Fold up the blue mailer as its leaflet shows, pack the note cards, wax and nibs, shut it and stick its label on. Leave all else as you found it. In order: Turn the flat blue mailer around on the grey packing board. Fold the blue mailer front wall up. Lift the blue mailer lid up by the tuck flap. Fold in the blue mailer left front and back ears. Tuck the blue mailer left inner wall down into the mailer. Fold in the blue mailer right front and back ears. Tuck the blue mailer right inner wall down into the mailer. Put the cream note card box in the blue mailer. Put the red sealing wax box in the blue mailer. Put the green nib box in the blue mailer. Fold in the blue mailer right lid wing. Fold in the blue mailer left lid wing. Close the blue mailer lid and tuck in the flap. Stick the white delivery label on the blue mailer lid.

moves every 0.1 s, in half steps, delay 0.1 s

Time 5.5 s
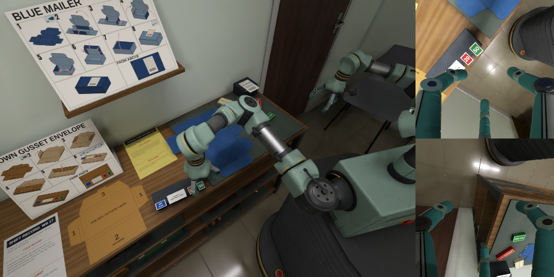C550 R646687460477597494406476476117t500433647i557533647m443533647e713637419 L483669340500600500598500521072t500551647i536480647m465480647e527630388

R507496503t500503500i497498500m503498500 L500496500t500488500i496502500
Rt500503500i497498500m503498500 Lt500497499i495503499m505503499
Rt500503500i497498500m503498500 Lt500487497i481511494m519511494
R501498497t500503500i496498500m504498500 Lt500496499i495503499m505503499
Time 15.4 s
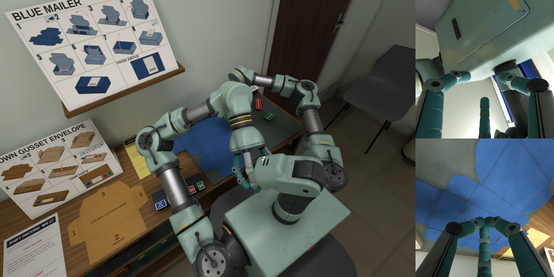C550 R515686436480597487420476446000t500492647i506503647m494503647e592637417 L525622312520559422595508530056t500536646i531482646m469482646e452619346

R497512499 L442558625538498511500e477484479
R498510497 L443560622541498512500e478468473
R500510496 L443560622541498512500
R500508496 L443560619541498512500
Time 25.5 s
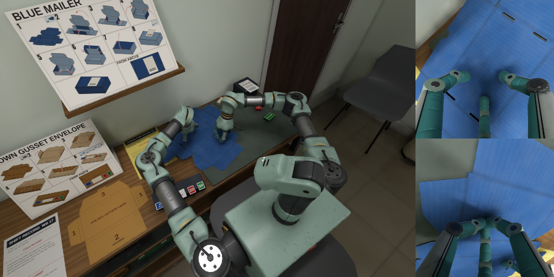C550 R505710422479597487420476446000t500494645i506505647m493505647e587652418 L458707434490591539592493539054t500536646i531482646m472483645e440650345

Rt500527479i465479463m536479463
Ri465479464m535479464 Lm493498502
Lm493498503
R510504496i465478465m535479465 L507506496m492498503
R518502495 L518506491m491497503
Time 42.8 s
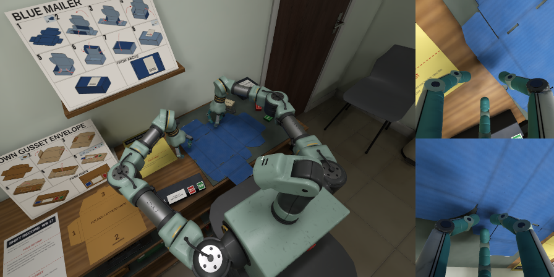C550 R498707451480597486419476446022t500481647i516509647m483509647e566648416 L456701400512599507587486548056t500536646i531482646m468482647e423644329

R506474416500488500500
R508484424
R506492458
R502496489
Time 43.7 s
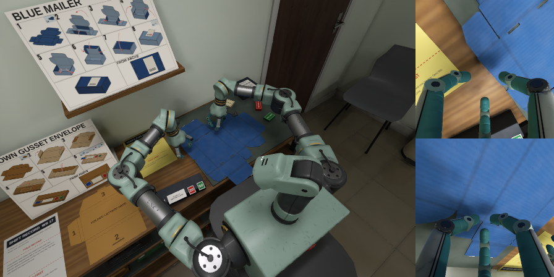C550 R498703440481597485422476442022t500481647i516510647m483509647e574646417 L456701400512599507587486548056t500536646i531482646m468482647e424644329

L503496493
R502498496
hold
hold
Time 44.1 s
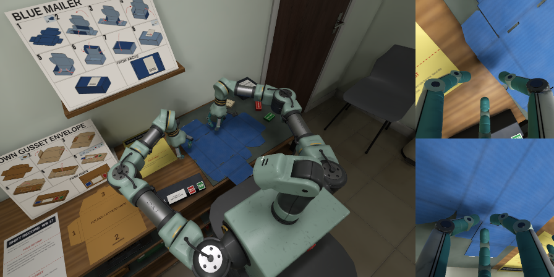C550 R498703440481597485422476442022t500481647i516510647m483509647e574646418 L456701399512599507587486548056t500536646i531482646m468482647e423644329

hold
R502502496500498500500t500503500i497498500m503499500 L506506494503500493500
R506508494t500505500i495497500m505497500 L511514491509498487500
R506512491500496500500t500505500i495497500m505497500 L513520487511496481500
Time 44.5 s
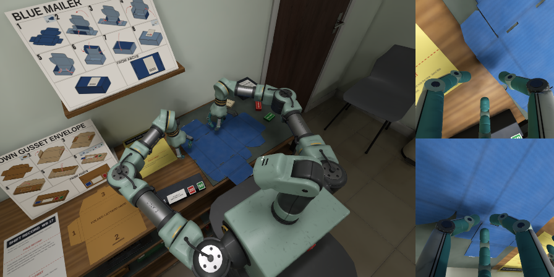C550 R499704439481597485423476442019t500482647i515509647m485509647e574646418 L457701399514599508586484548056t500536646i531482646m468482647e423644329

R506512491500496500500t500505500i495497500m506497500 L513520487513496480500
R506510491501496502500t500505500i495497500m506497500 L513520487510496479500
R506512491501496502500t500505500i495497500m506497500 L511522488511496481500
R506516494t500505500i494497499m506497499 L513526494e492550484
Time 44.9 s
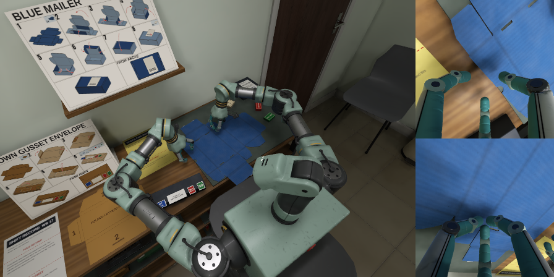C550 R500706438481597485424476440005t500489647i509505647m491505647e575647418 L459705397525596515582470548056t500536646i531482646m468482647e419652323

R502520496t500505500i495497499 L513530501e503538501
R502522499t500503498i495497497m506497497 L514524507e511524514
R502522499t500507496i491495494m510494494 L514514510
R502518496t500508496i487492492m513492492 L515504509
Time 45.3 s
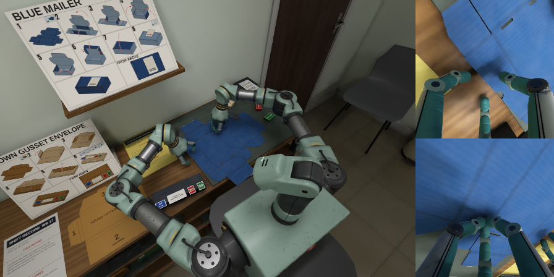C550 R500709438481597485425475439000t500493646i507504647m494504648e576650418 L462710398529594518581466548056t500536646i531482646m468482647e418659322

Rt500519489i474485480m527484479 L513500509
R500516496499500498500t500528479i464479464m537478463 L509500506
Rt500529478i463478462m537477461 L505500504501500497500
L502496499505500490500
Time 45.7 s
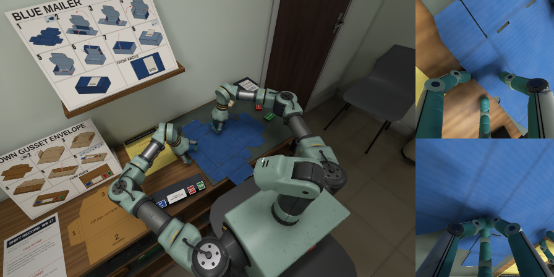C550 R500710438480597485425475439000t500495645i505504646m495504647e576650418 L464711399529594518581466548056t500536646i531482646m468482647e419659324

L498496497511500481500
R502514496 L495494496515500476500
L495496496516500473500i501501501
L495496496516500473500
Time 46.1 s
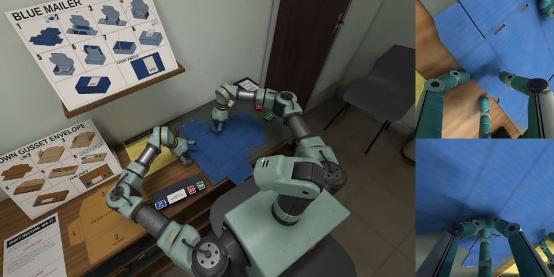C550 R500710438480597485425475439000t500495645i505503646m495504646e576650418 L464710399539589524576455546056t500536646i531481646m468482647e417663320

L496496498516500473500
L496496498516500473500i500502500
L497494499516500473500
L498494497516500473500
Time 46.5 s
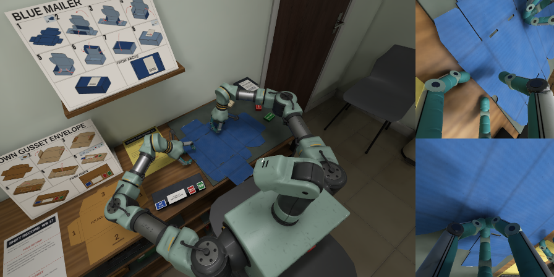C550 R500710438480597485425475439000t500495645i505503646m495504646e576650418 L463710399553579532567439541057t500536646i531481647m468482647e415670313

L498494497516502473500
L498496497514502474500i501503500
L499494498515500476500
L501494497517500478500i501504500
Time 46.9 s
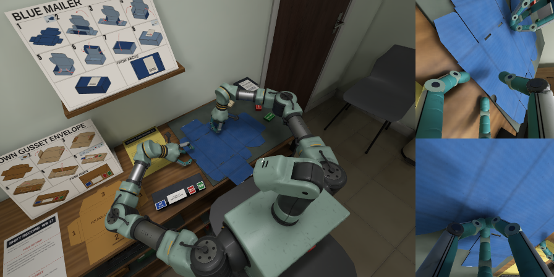C550 R500710438480597485425475439000t500495645i505503646m495504646e576650418 L462709399564566538557425534057t500536646i531480647m468482647e414677307

L502490499518500479500i501504499
L502490499518502479500
L502488499520502483500i501504500
L505486497530504491500i502504500
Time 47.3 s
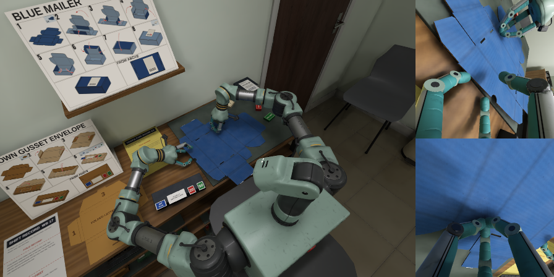C550 R500710438480597485425475439000t500495645i505503646m495504646e576650418 L462707398572553545547415526056t500536646i531481646m468482647e414683303

L508482495539504501500
L508484495534502505500
hold
L506494501i502503501
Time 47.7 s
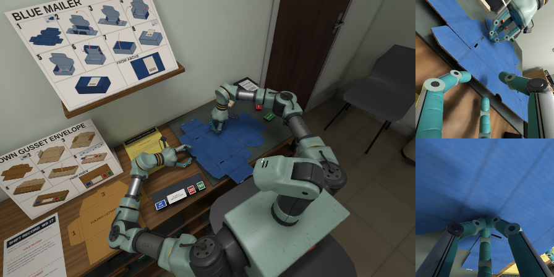C550 R500710438480597485425475439000t500495645i505503646m495504646e576650418 L462704398572543554546412509056t500536646i531483646m468482647e414689297

hold
hold
L510492501513490509500i502502501
L515486502523478518500e501516468
L521484503522460519500i502501501e506532461
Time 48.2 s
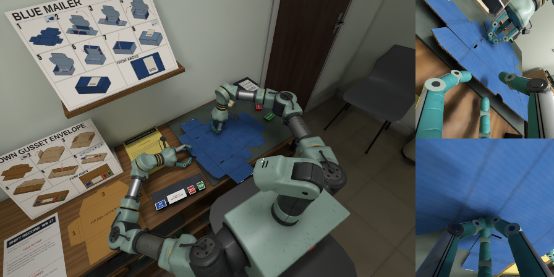C550 R500710438480597485425475439000t500495645i505503646m495504646e576650418 L462704398571543556547412507056t500536646i531483646m468482647e414690296

L523486507513450513500e513538473
L524490511505444504500e519542485
L520490513503442501500i502501500
L519486514498444494500
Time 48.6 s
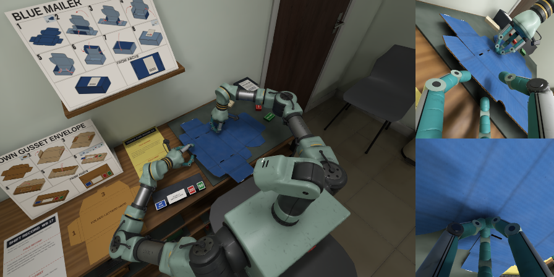C550 R500710438480597485425475439000t500495645i505503646m495504646e576650418 L465702399549542576552416513056t500536646i531483647m468482647e416695290

L511478514488458477500
L503470512476476456500i501501500
L496470512469500448500
L499472513468518454500
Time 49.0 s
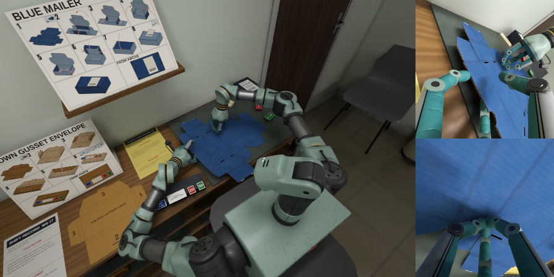C550 R500710438480597485425475439000t500495645i505503646m495504646e576650418 L466699402532543584536412531057t500536646i532482647m468482647e420700293

L507472515476540473500i499501500
L516472514486552490500i498499500
L515478509496542498500m501503499
Lm501504499
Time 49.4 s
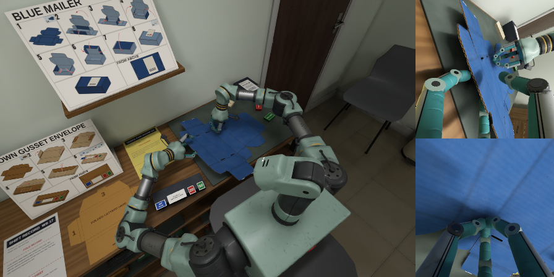C550 R500710438480597485425475439000t500495645i505503646m495504646e576650418 L467695404555547569525412540058t500536646i532483647m468479647e418693300

hold
Lm500504500
Lm499505500
L506492501498502501500
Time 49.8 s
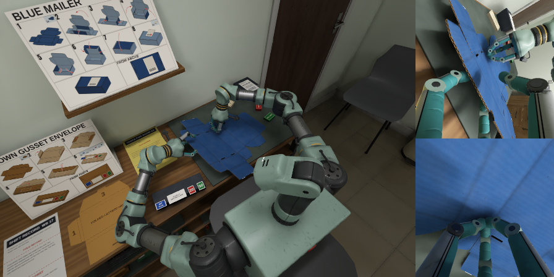C550 R500710438480597485425475439000t500495645i505503646m495504646e576650418 L468694404562546563529412537056t500536646i531482647m470481647e418691303

L518470510500516507500
L536440522501526513500
R503518498497498502500 L550416534500524514500
R507520500494498506500 L559408541494514513500m498503500
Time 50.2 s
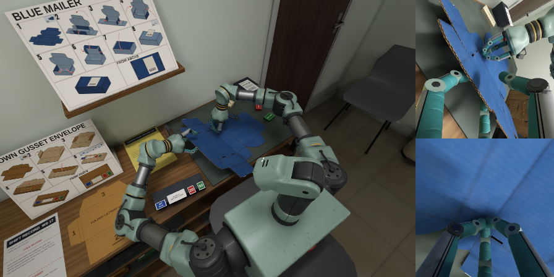C550 R500710438480597485425475439000t500495645i505503646m495504646e576650418 L472688406565549557536413533055t500536646i531482647m470482646e418687307

R508520502485498517500 L563412547491504513500
R511518502475498528500 L567418552491500513500
R512518504467500538500 L574428560491500513500
R512518504465500541500t500527479 L581436564490500511500m499503499
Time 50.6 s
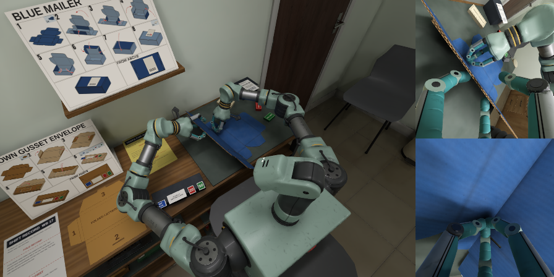C550 R500710439469592475429461441000t500496645i505504646m495504647e579653418 L482673415563557552544418536057t500536646i531482647m468482647e422672323

R511516502465500541500 L586454568490500511500e575434592
R509516504466500540500 L590470571490498511500e589444591
R508514502470500535500 L590490571490498514500m501503500
R507512500475500528500 L591502572491498513500
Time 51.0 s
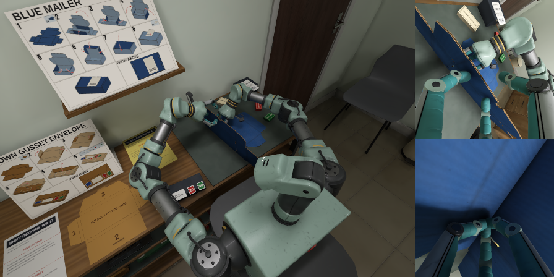C550 R501710439448574458443433453000t500497644i505505647m495505647e585662418 L497666427559564548550424541057t500536646i531482647m467483646e433659339

R503512498485500517500t500525481 L587516570492498510500m502501500
L578522562495500508500
L534512528
L485496488502500499500m501499500
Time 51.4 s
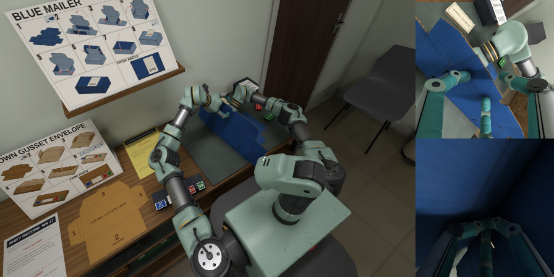C550 R502709440441565452450424459000t500498643i505505647m495505647e586667417 L512669439555570545554429545056t500536646i531482647m468484646e451652352

R497516492505500492500 L437480450506498494500
R496514490511500484500 L413478430510498489500m500498501
R496514490520500475500t500520485i468480470m532479469 L402488420510500486500
R495504489524498471500t500514490i475484479m526483478 L400502417510500486500
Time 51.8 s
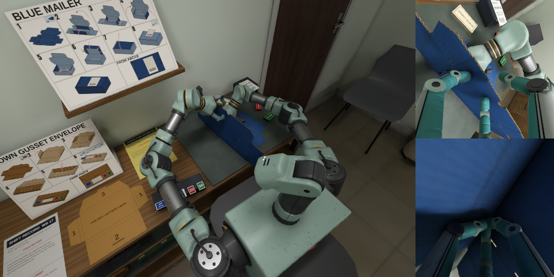C550 R502710440445570455446429455000t500497644i505505647m495505647e586666417 L503666432557567548552426542056t500536646i531482647m469482647e443654347

R496466479531496471500t500508494i482489486m518488486 L404522417510500486500e414576413
R499430465538494474500t500502498i490493493m511493493 L409538421510500486500e425584408
R505406445547490484500t500514491i478487482m523486482 L420550430509500487500
R509404425556484491500t500525481i466481467m534480466 L433552440510502489500
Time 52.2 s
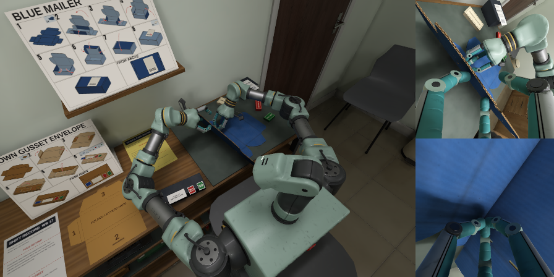C550 R502704437458586469437448442000t500494645i506504647m495504647e586657418 L486671418562559552545419538056t500536646i531482647m468482647e427666331

R512416411562480493500t500528479i464480463m537479461 L451548453506502491500
R512424404564476492500m536479462 L464544466506500494500
R514450399565472494500i464479463 L469540474502500496500
R516484395563470498500m536478462 L474540478
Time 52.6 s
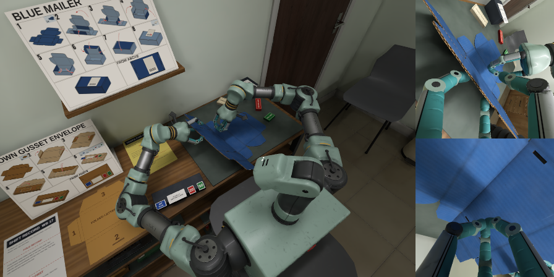C550 R504690423464593499444477421000t500496644i505504646m496504647e594644418 L477679410565553554541415534056t500536646i531482647m468482647e420676318

R518526394560470502500t500523484i468481470m532481469 L473544477
R518554398555470505500t500517489i474485478m526484477 L473554477
R514548425538476504500t500511493i481490486m519489485 L473564477496500505500
R508528457t500505497i488494493m512493492 L477572479490500511500
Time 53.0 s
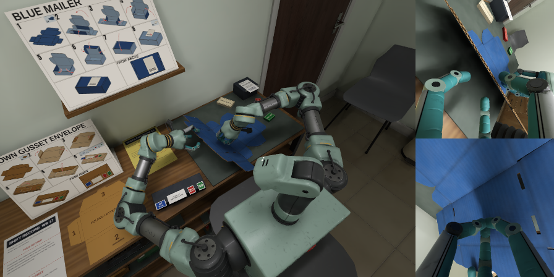C550 R507694406461588526459509409000t500495644i506504646m495504647e595639417 L472688406565553554541415534056t500536646i531482647m468482647e418682312

R502504489506496501500t500498500i497499498m503498498 L485574484484500520500
L491572489480500525500
L494552494483500522500
R502498499
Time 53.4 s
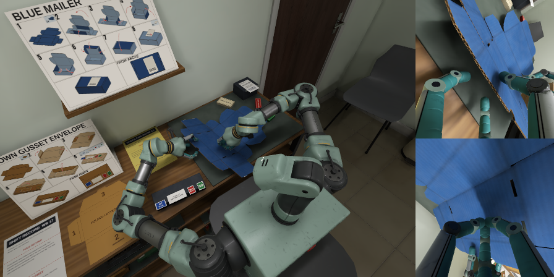C550 R507697403459587529462513408000t500492645i507504647m494504647e593641418 L469701404559565549550424541056t500536646i531482647m468482647e417683309

Rt500495501i502502501m499501500
Rt500498501i499501501m500501500
Rt500499501
Rm501500500 Lt500498501i497502500m503502500
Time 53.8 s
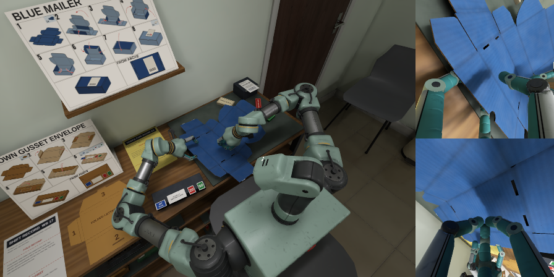C550 R507697403459587529462513408003t500489645i508505648m493505647e593641418 L469704404556568547553427543056t500536646i531482647m468482647e417681310

R502508499t500501501 Lt500496501i495503500m505503500
R502520499t500502501 L501498497t500495500m505503499
R502532499500502500500t500503500i498499499m500501499 Lt500494500i495503500m505503500
R500534500t500504500m500501500 L498498497t500496499i496503499m505502499
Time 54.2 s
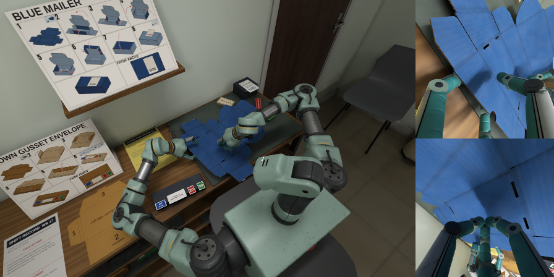C550 R507699403459587529462513408002t500491647i507505648m493505648e593642418 L469704403556568547553427543046t500532647i527484647m473485647e417681310

R499536498t500503498i494497497m506498497 L498498497502500499500t500487496i485509494m516509494
R499538498t500514491i479489485m521488485 L496498498t500497499i496502499m504502499
R501538497t500521485i471483474m530483475 L498498497t500502501i503498501m497499501
R502536499t500514491i479488483m521488484 L498498497t500505502m493496503
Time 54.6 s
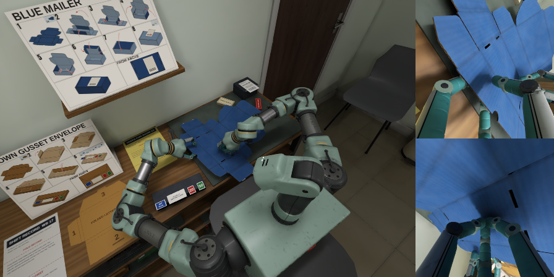C550 R507706403460587529461513409000t500494645i505504647m494504646e593646418 L468704403557567547552426543027t500523645i518489644m482490644e417682310

R503532498t500507496i488493492m513493492 L498498497501502497500
R503532498t500500499i497498498m504498498 L499496498i502500501m497500501
R504528500t500499500i500499500m503499499 L502486503497502502500
Rm504500498 L511476510494500509500i500503500
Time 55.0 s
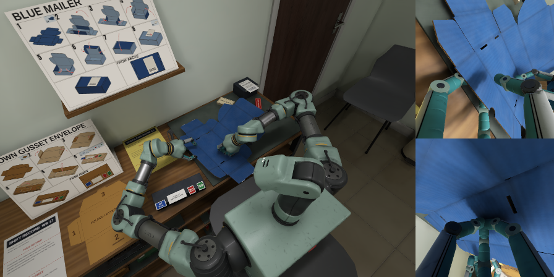C550 R507709403459586530462513409000t500492645i503503644m492503647e593650418 L468704403558567547552425542041t500527646i524483647m476484647e417682309

Rt500510495i490493494m516493490 L520468516487500518500m499504499
Rt500521486i477486480m530486475 L528468522481500526500i499505499m500505499
Rt500529478i469481467m538481462 L535470525474500533500i499506499m500506499
Rt500528479m537482463 L540474529468500539500i499507499m500507499
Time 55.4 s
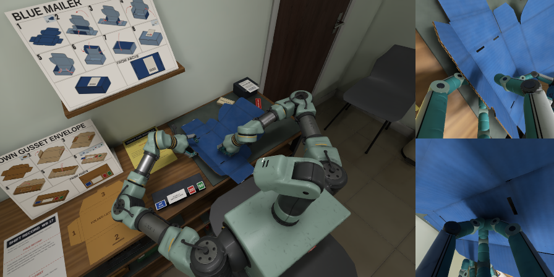C550 R507710403459586530461513409000t500493644i502503643m492501646e593650418 L470701405550576541559435548042t500527646i525483647m476483647e418675316

R502516496t500528480m537482464 L544480531466500543500
Rt500527481i469480469 L548486534466500543500i498507498m500507498
L547494532470500538500i498507498m500507498
L547502532472500534500m500508499
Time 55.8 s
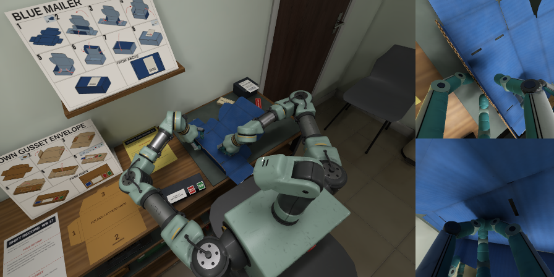C550 R507710404459586530461514409000t500494644i501503643m492500646e593651418 L476698411529593523572463558040t500527646i525486647m476484647e427658333

Rt500528481i468479468m538482464 L542510528478500528500
L541518526483500525500
L535526525487500518500
Rt500528480i468479467 L531532523490500514500m500506499
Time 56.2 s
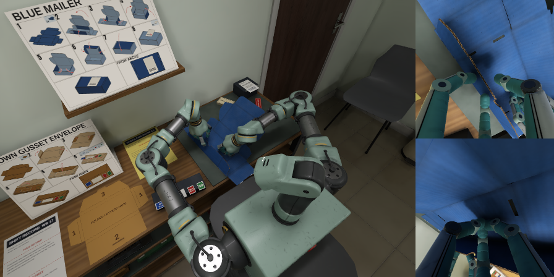C550 R507710404459586530461514409000t500493644i501503644m492500646e592651418 L483700415513599510577484562038t500527646i524489646m476487647e441648346

L525538517i499501500
L523544514i499501500m501507499
Ri469479466 L518546510
L515544509i500502501m502509500
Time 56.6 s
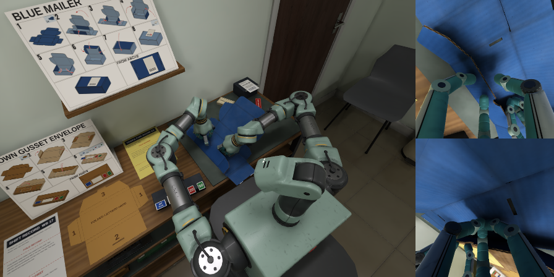C550 R507710403459586531461514409000t500493645i501503644m492499646e592651418 L485703418508599507577490563040t500527646i523487645m475483645e450647351

Lm502511500
Li500503502m503512501
hold
Lm504513501
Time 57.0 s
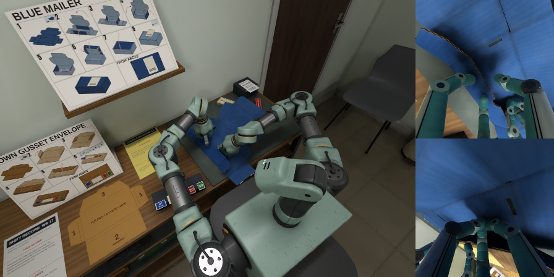C550 R507710403459586531461514409000t500493645i501503644m492499646e593651418 L486703418507600506577490563041t500527646i522486645m474483645e452647352

Li501504503m504514501
L512540504m504515501
L506524498m505516500
L497504492i502504502m505516500e480516491
L484490482i502503502m504516499e465506479
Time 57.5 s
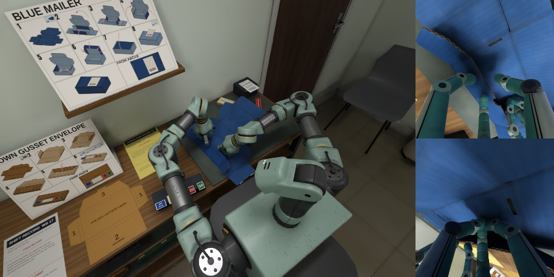C550 R507710403459586530461514409000t500493645i501503644m492499646e593651418 L485703418507600506577491563039t500527646i523487647m476484647e452647352

Rm539483463e498498501 L471478473504500495500m504515498
L472478475i500499500
Li499497499m501508498
Rm539483462 L495494492m499504498
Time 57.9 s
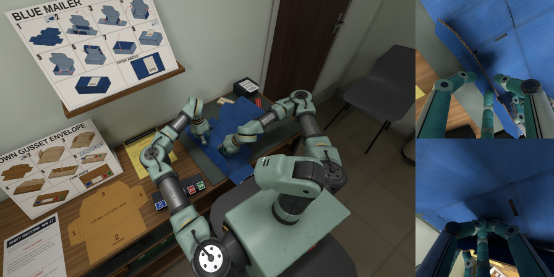C550 R507710404459586530461513409000t500495644i500505644m492499647e592650418 L481699415509599507578488562034t500527646i524489648m479497647e445646348

Li500498499m498501499
Lm497499499
Lm496497500
Lm495496501
